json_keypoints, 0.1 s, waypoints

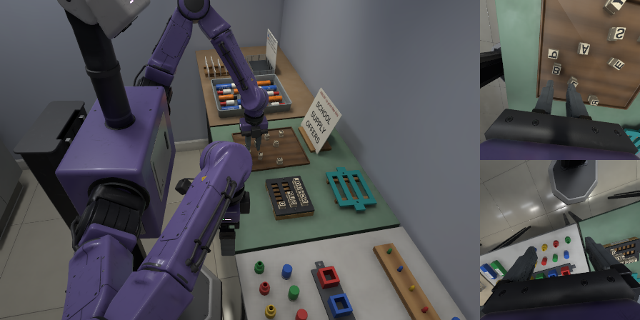R 298 -199 236, 0 0 -100, 0 100 0, 94. L 393 282 68, 1 0 -100, 99 14 1, 27. Base. Camera 307 -588 819, 3 73 -69, 100 -3 1
{"right": {"points": [298.3, -199.0, 355.8, 298.2, -255.9, 235.8, 298.2, -141.9, 235.9]}, "left": {"points": [391.4, 282.3, 188.1, 415.9, 285.0, 68.3, 369.3, 278.3, 67.9]}, "base": [0.0, 0.0, 0.000]}

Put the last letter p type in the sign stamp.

{"right": {"points": [298.2, -198.8, 355.9, 298.3, -255.9, 235.9, 298.2, -141.9, 235.8]}, "left": {"points": [362.3, 335.5, 184.0, 385.9, 338.8, 64.1, 339.2, 332.8, 63.9]}, "base": [0.0, 0.0, 0.001]}
